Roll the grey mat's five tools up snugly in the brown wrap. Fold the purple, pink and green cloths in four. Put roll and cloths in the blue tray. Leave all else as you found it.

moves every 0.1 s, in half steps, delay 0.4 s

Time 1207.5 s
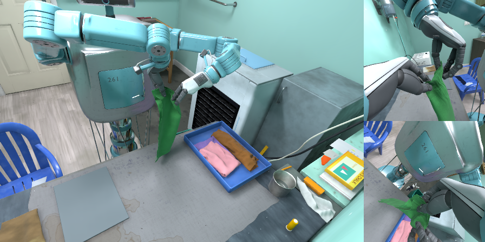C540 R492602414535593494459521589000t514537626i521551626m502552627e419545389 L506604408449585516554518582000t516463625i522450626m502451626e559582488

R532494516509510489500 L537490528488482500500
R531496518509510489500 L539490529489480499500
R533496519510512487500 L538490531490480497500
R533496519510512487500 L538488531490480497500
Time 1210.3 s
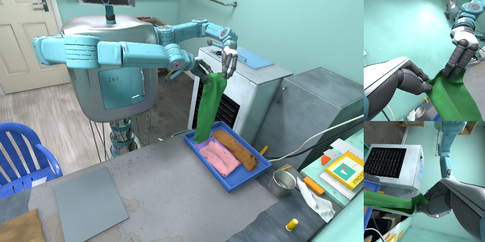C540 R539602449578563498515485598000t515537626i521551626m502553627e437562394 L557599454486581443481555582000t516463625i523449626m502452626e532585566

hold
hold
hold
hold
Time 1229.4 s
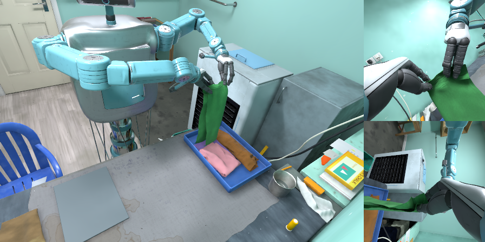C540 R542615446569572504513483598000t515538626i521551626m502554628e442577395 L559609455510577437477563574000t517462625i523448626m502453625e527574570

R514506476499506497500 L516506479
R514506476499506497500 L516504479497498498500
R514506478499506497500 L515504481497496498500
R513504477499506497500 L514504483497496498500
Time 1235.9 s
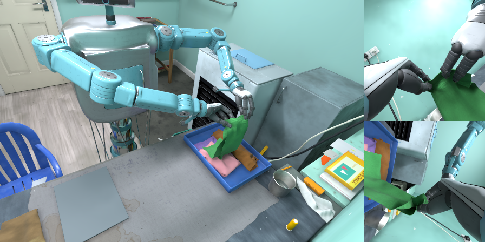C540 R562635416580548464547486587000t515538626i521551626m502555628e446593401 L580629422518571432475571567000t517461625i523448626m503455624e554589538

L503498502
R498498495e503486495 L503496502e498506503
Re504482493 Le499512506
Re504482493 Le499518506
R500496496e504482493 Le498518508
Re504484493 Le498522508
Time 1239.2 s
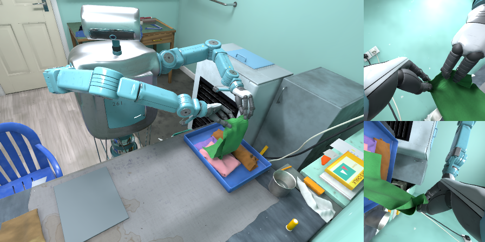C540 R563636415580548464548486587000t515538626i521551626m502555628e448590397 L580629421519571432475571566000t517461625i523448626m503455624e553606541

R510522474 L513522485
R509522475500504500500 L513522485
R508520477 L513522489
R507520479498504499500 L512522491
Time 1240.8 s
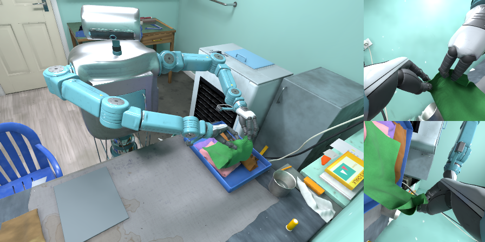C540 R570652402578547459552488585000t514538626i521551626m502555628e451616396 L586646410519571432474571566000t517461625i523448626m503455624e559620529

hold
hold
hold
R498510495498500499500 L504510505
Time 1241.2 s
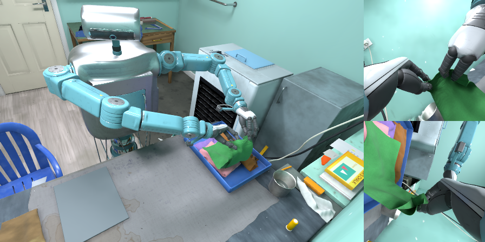C540 R570653402578547458552488584000t514538626i521551626m502555628e451616396 L587646410519571432474571566000t517461625i523448626m503455624e559620529

R497520498 L505522507
R497524498497500498500 L504530509
R497522498496498500500 L502528508
R496522500496498500500 L501526510
R494522503495498502500 L502526513
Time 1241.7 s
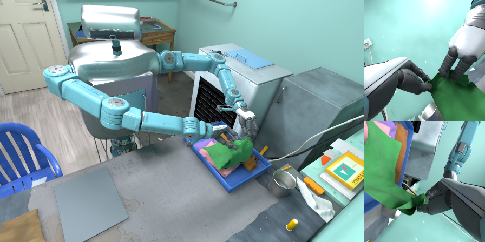C540 R570654402578547459552489585000t514538626i521551626m502555628e451617397 L587648410519571432474571566000t517461625i523448626m503455624e559620529

R490520510492494502500 L500524521
R489518515491492504500 L496522528
R488516516491494504500 L491518532
R488512516491494504500 L489514535
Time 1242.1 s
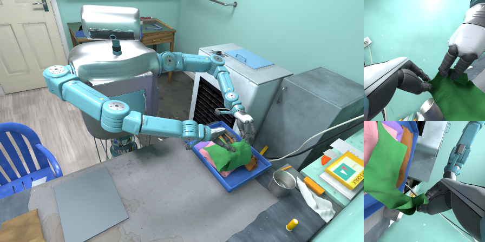C540 R570659404579545459550491586000t514538626i521551626m502555628e451621397 L586653411519571432474571566000t517461625i523448626m503455624e558623530

R488508516491492504500 L487510536
R488508514491492504500 L486510533498500499500
R487508515491494504500 L486510533
R487510515491494504500 L485512535
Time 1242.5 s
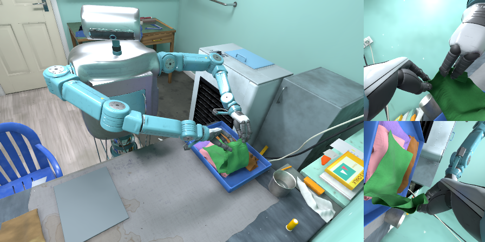C540 R568662408580545461545498589000t514538626i521551626m502555628e451620397 L584657417520571432474571566000t517461625i523448626m503456624e557622533

R489510515491494504500 L486514533500500500500
R489512515491494504500 L487516532
R490514513491494504500 L490520531500500500500
R490516513491494504500 L491522529
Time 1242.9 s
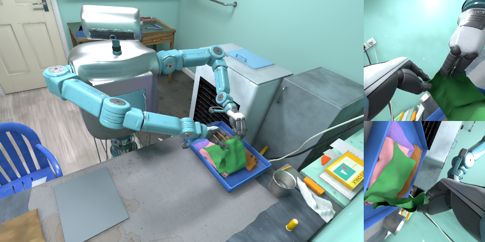C540 R565664413581545463539506592001t514538626i521551626m502555628e452617397 L581659424520570431474572565000t518461625i523448626m503456624e556612536

R490518513491494504500e503504499 L491522527500500500500
R490518510491494504500e501504498 L490522526e497498505
R491518508491494504500e503502502 L491524525500500500500
R492516509491494504500e503496506 L492524526498500499500
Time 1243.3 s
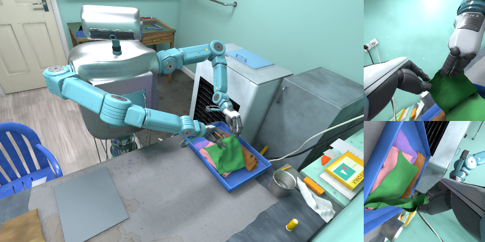C540 R563667418582545465533513593001t514537626i521551626m502555628e452614398 L578662430520569431474572564000t518461625i523448626m503456624e556605536

R491520511491494504500e504504505 L492528526
R492520509491494504500e502514501 L492528523
R493518508492496502500e500516500 L493526521
R495514504495496502500e500514500 L495520518
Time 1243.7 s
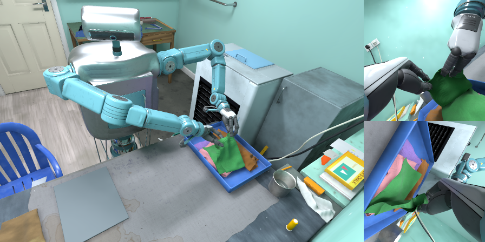C540 R562671422583545466527520594001t514537626i521551626m502555628e453614398 L576667434521569430475573564000t518461625i523448626m503456624e555604537

R497510501496498503500e499504502 L498514512
Re500502500
hold
L500504504
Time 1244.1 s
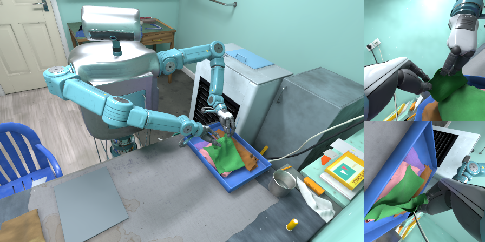C540 R560675425583545467523526594001t514537626i521551626m502555628e453617399 L575671438521568430475573563000t518461625i523448626m503456624e556605537

hold
hold
R498502495498500499500 L500508504
R496508500496498500500e498502499 L498514508
R494512503496498500500e498504499 L498518512
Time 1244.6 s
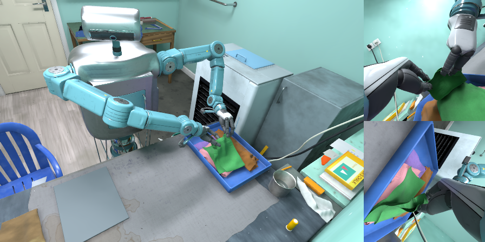C540 R560676426583546468521527594001t514537626i521551626m502555628e453618400 L574672439521568430475573563000t518461625i523448626m503456624e556606537

R494514503496498500500e499510497 L497518514
R494516503496498500500e498508499 L497518514
R494516503495498502500e498508499 L498518512
R493514505495498502500e498510499 L498518512
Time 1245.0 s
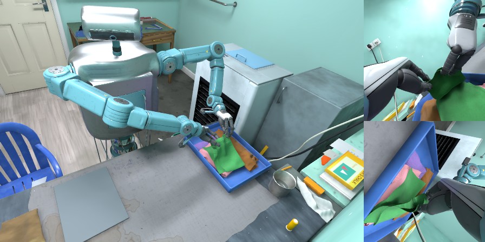C540 R559677427584545469520529594001t514537626i521551626m502555628e453618400 L574674440521568430475573563000t518461625i523448626m503456624e556606537

R493514505495498502500e497514498 L497520514
R493514505496496500500e497514498 L497520514
R493514505496496500500e497516496 L497520514
R493516505495498502500e497518498 L498518512
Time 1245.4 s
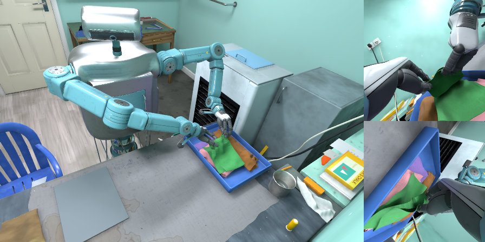C540 R558680429584544469517532593001t514537626i521551626m502555628e453620400 L573677442521568430475573563000t518461625i523448626m503456624e556608537

R493514505495498502500e497518498 L498518512
R493514505496496500500e495516497 L498518512
R493514505496496500500e495518497 L498520512
R493514505495498502500e496518500 L496520511
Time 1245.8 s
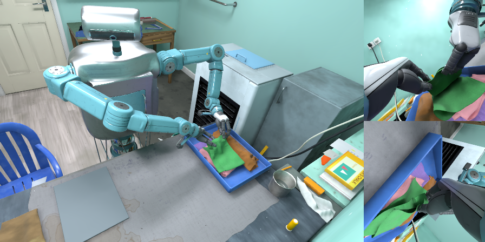C540 R557683432585544471514535593000t514538626i521551626m502555628e453623400 L572680444520568430475573563000t518461625i523448626m503456624e556609537

R493514505495498502500e496518500 L495518513
R494510503e497514498 L499514511
Re497508496
R498500495498500499500
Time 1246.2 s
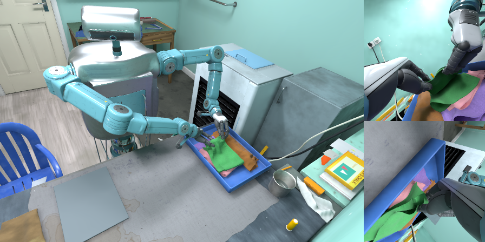C540 R555686434586543472511539592000t514538626i521551626m502555628e452626400 L571684446520568430475573563000t518461625i523448626m503456624e556611537

hold
R499500493
R501492489502502501500e496504495 L503494499
R506482485504506500500e493508492 L506484494
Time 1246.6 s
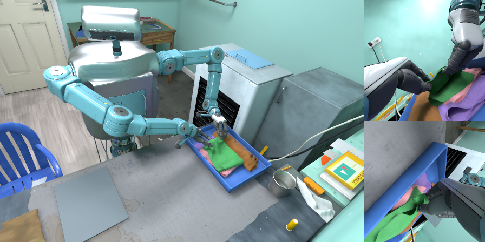C540 R554688436586543472510540591000t514538626i521551626m502555628e452629400 L570686448520568430475573563000t518461625i523448626m503456624e556613537

R510472478507508499500e491510488 L509474489
R512468475510510499500e491512488 L508468486
R513464473510510499500e490512490 L509464484
R511464472510510499500e490514490 L510466483
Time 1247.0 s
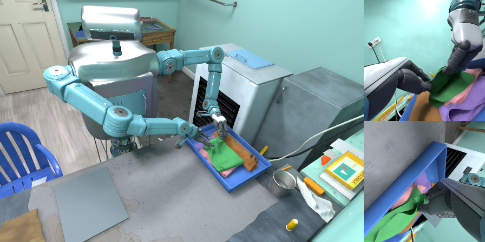C540 R554687435586543472510540591000t514538626i521551626m502555628e452629400 L571684447520568430475573563000t518461625i523448626m503456624e556612537

R511466472511510497500e491514492 L513466482
R513466473509510496500e491514495 L511466481
R511468472509512496500e494510494 L511466481
R511468472509512496500 L511468481
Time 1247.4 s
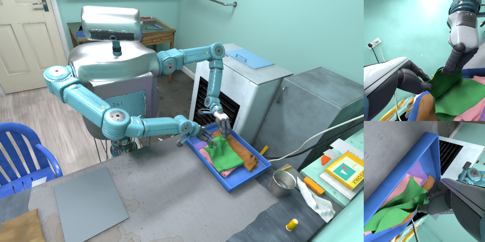C540 R557680431584545470515534593000t514538626i521551626m502555628e450631398 L572677444520568430475573564000t518461625i523448626m503456624e556607537

R511470472509510496500 L512468479
R509470471510510494500 L513468477
R509470471510510494500 L513468477
R509470471509510496500e497484489 L513470477502500501500
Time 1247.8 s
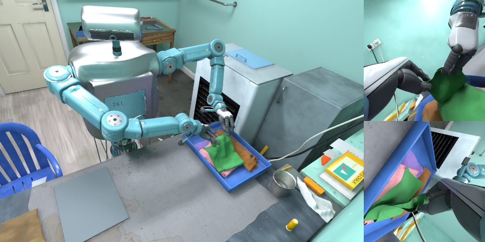C540 R559674427583545467522526594001t514538626i521551626m502555628e449634398 L574670439521568430475573563000t518461625i523448626m503456624e555603537

R509472471511510497500e499484490 L514470476
R509474471512510495500 L514470476
R510474469510510494500 L514472476502500501500
R509476468510510494500 L514474476
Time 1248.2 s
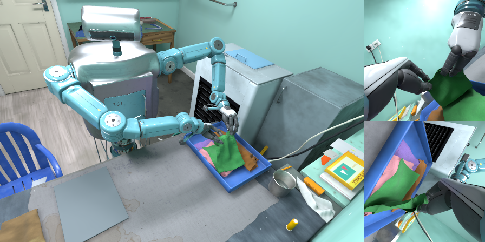C540 R561668423583545466528520594001t514538626i521551626m502555628e448633396 L576664435521568430475573564000t518461625i523448626m503456624e555601537

R509476471512512495500 L514474476
R509476471511512497500 L514474476503500499500
R509476471511510497500e500486496 L514474476
R509478471511510497500e499480493 L514476476502500501500
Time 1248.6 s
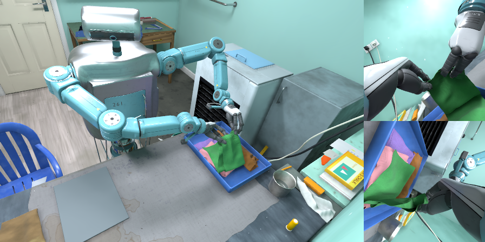C540 R564662418582545464535511593001t514538626i521551626m502555628e448631395 L579657429520569431474572564000t518461625i523448626m503456624e555601536

R508480470511512497500e501482494 L515480474
R510482469512512495500e501490498 L516482472502498501500
R511488467509510496500 L516488472
R510494469509510496500 L518494476
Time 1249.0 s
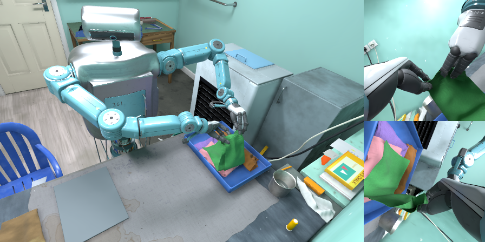C540 R566657413581546463541503591001t514538626i521551626m502555628e448629395 L581652423520570431475571565000t518461625i523448626m503456624e556604536

R509498471506508497500 L518498476
R509500473505508496500 L515496477
R507502472504508497500 L513500477
R509504473504506497500 L514504480
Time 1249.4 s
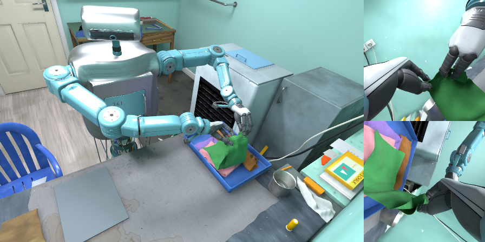C540 R568654408579547461546495588001t514538626i521551626m502556628e449627395 L584649418520571432473570566000t518461625i523448626m503456624e557611535

R507508479504504497500e504502505 L512508484
R502516488 L508516493
R499520493498502499500 L504522500
R497520498497500498500 L503524504
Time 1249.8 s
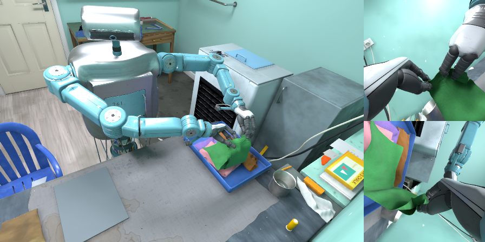C540 R570654404578547459550491586001t514538626i521551626m502556629e450628396 L586648413520571432474571566000t518461625i523448626m503456624e557622532

R497516498 L503518506
R497510496 L504510505
hold
hold
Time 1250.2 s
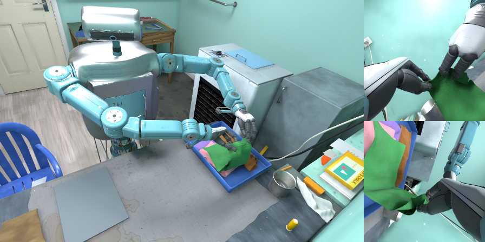C540 R570657403579546459550491586001t514538626i521551626m502556628e450629398 L587652411520571432474571566000t518461625i523448626m503456624e558626530

hold
R496508500497498501500 L501510507
R492516507495496502500 L497518517
R489520512491494504500 L493520524
R488516516491494504500 L491518529
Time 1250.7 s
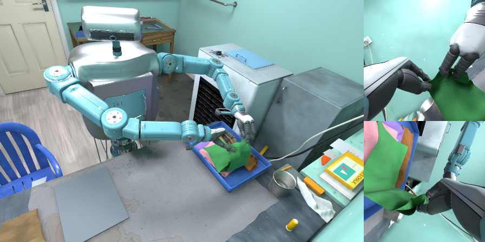C540 R570659404579546459550491586001t514538626i521551626m502556629e450630398 L587653412520571432474571566000t518461625i523448626m503456624e557627530

R488512516491492504500 L489516533498500499500
R488510516491492504500 L488512534
R487510515490492506500 L485510535
R487510515490492506500 L485510535
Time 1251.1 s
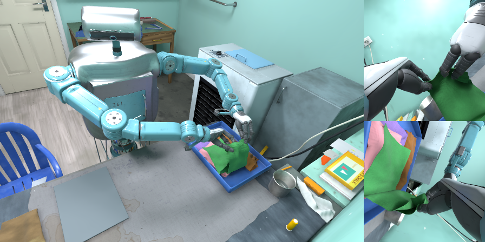C540 R569661406580545460547495588001t514538626i521551626m502556628e450631397 L586656414520571432474571566000t518461625i523448626m503456624e556629533

R488512514488492505500 L486512533
R488512516488492505500e497504498 L488514534498500499500
R489514515491494504500 L489516533
R489516515491494504500 L490520531
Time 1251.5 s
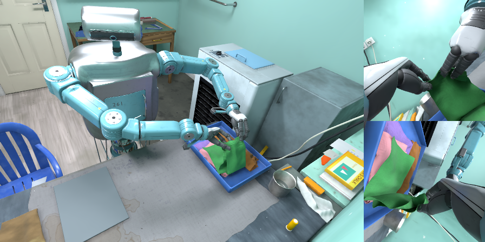C540 R567664410581545462542501591001t514538626i521551626m502556628e449630396 L583658420520570431474571565000t518461625i523448626m503456624e552631539

R491518511490494506500 L491522527
R491518511490492506500 L492524526498498499500
R491520511491494504500 L492524526
R491522511491494504500 L493526524
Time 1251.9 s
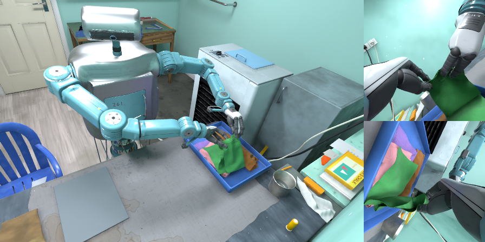C540 R564666416582545464535511593001t514538626i521551626m502556628e449631396 L579661427520569431475572565000t518461625i523448626m503456624e546635545

R492520509491494504500 L493526524
R492520509491494504500 L493526524500500500500
R492522509491494504500 L493526524
R491522508492494502500e500516504 L494526522
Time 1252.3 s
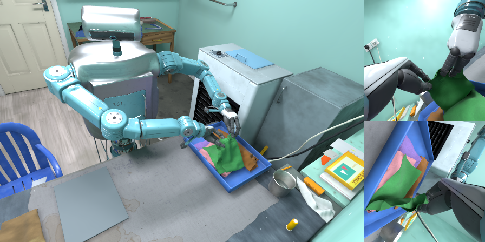C540 R563670420582545466529518594001t514538626i521551626m502556628e449631397 L577665432521568430475573564000t518461625i523448626m503456624e540641549

R492520507494496503500e497518505 L496524519
R493518505495496502500e498516503 L497522517
R495516504495496502500e498510503 L497520517
R495516504495498502500 L498520515
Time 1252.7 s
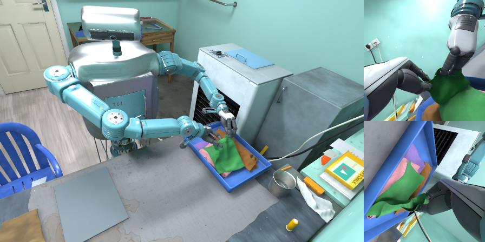C540 R561674423583545467524525594001t513538626i521551626m502556628e450632398 L575671436521568430475573564000t518461625i523448626m503456624e535645551

R495514504495498502500 L497520514
R494516503495496502500 L497520514
R494516503495496502500 L498520515
R494516503495498502500e498514503 L498520515
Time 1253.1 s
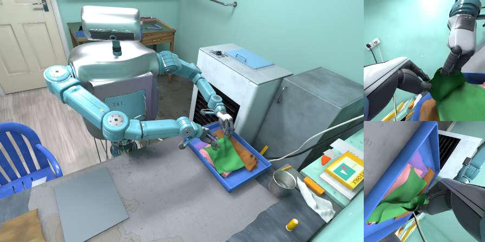C540 R560678426584545469519529594001t513538626i521551626m502556628e449635399 L574675439520568430475573564000t518461625i523448626m503456624e530649553

R495516504496498500500e495520504 L498520515
R495518502496498500500e495518504 L499520513
R495518502496496500500e498512503 L499520513
R494516503495496502500e498508503 L499520513
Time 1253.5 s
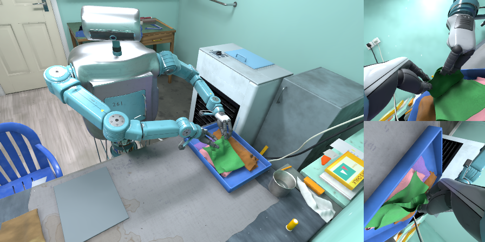C540 R559681428584545470516533593001t513538626i521551626m502556628e449636400 L573678441520568430475573564000t518461625i523448626m503456624e527652553

R494516503495498502500 L497520514
R495516502496498500500 L498520512
R497512498 L500514509
hold
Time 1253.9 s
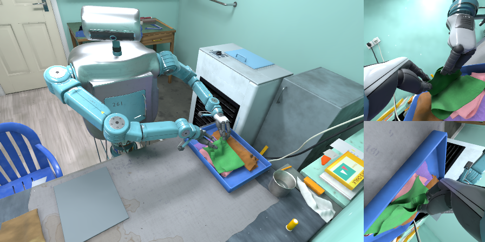C540 R558685430585544471513536592001t513538626i521551626m502556628e449640401 L572682443520568430475573564000t518461625i523448626m503456624e523654554

hold
hold
Rt504526489i499486494m503487493 Lt500477490i496518492m502503497
Rt503513494i500497497m502495495 Lt499490496i497506497m501495500
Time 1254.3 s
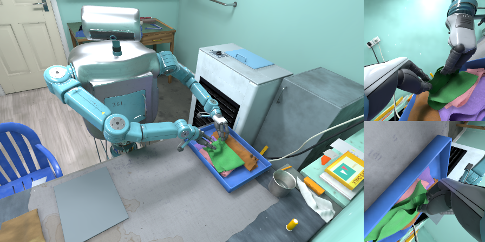C540 R557688431586543471511539591001t513538626i521551626m502556628e449641402 L571685445520568430475573564000t518461625i523448626m503456624e520657554

Rt502497498i500511500m502506497 Lt498506499i498492499m500485501
Rt501492499i500515501m501509498 L503502504t497512500i499488499m500485501
Rt501489500i499513500m501508498 Lt497514500i499488498m500482501
Rt500493501i499506500m500504500 Lt499508501i500493500m500490501
Ri499501499 Lt500502500m500496500
